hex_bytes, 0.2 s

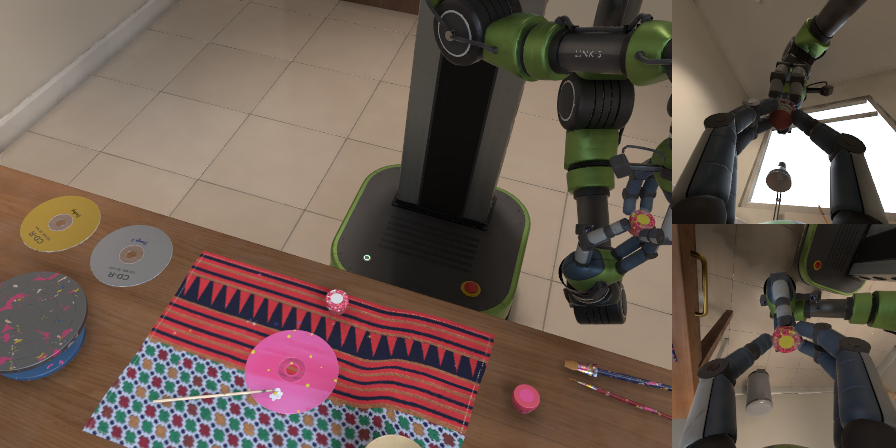R 414 586 555, 3 98 21, 0 -21 98, 25, tips 0 -21 145, 12 21 147, -12 22 147. L 411 611 564, 13 -98 -15, -99 -13 -6, 14, tips 0 15 144, 12 -14 146, -12 -18 146. Camera 702, 1 73 68, 100 -1 0

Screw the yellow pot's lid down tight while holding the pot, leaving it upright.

800800800800800800C508007CF8008008277FB800836802800800800800800800FFC800800800800800800800800800
